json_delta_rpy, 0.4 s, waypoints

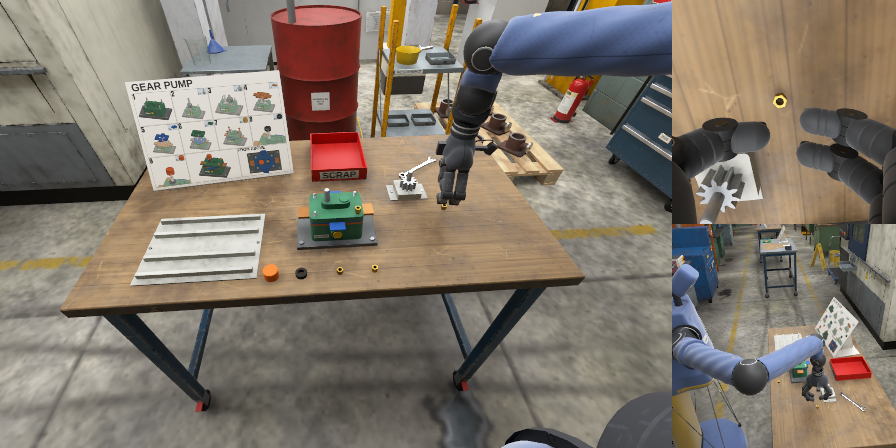R 706 -442 56, 0 1 -100, -95 32 0, 22, tips 0 -23 158, 15 21 160, -15 22 160. Base. Head -12 45. Camera 135 -25 587, 69 -15 -71, -21 -98 0

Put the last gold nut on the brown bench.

{"arm": {"position": {"x": -7.2, "y": 31.8, "z": 46.5}, "rotation": {"roll": -0.1, "pitch": 0.0, "yaw": -6.0}, "thumb": {"thumb_x": 0.0, "thumb_y": -0.4, "thumb_z": 0.4}, "index": {"index_x": 0.0, "index_y": 0.3, "index_z": 0.2}, "middle": {"middle_x": 0.0, "middle_y": -0.2, "middle_z": 0.2}}, "base": {"forward": 0.1, "left": 0.1, "turn_left": 0.0}}
